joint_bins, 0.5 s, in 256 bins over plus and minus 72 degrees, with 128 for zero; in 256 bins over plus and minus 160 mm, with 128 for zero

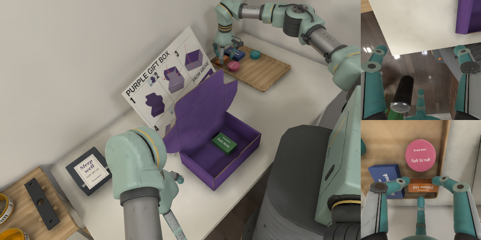R joints 96 53 -100 53 -117 103 110, 577 -523 42, 4 -2 -100, 79 62 2, 54, tips 0 -35 146, 30 18 146, -30 18 146. L joints 130 53 -105 108 -105 123 -79, 418 285 237, 0 0 -100, 0 -100 0, 142, tips 0 82 147, 71 -41 147, -71 -41 147. Torso joints 262. Base. Camera 225 422 798, 38 -53 -76, -89 -45 -13

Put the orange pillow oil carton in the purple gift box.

126 128 129 128 128 126 129 91 128 128 128 127 127 129 129 127 129 128 128 128 128 128 128 128 255 128 128 128 128 128 128 128 128 128 128 128 128 128
